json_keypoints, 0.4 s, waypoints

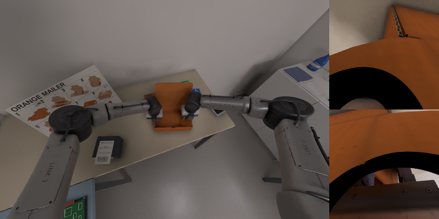R 508 -201 56, 0 0 -100, -13 -99 0, 39. L 540 2 23, 0 0 -100, -13 -99 0, 9. Base. Head -9 60. Camera 227 -10 679, 49 -8 -87, -16 -99 0
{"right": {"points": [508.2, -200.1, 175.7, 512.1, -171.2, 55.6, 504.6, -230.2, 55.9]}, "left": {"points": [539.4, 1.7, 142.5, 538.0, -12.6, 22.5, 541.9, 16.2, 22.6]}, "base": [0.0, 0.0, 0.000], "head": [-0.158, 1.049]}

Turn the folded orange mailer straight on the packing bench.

{"right": {"points": [505.3, -204.5, 148.6, 508.9, -178.5, 28.5, 502.0, -231.7, 28.7]}, "left": {"points": [535.8, 1.2, 133.4, 534.4, -8.9, 13.4, 537.1, 10.9, 13.4]}, "base": [-0.1, 0.0, 0.000]}
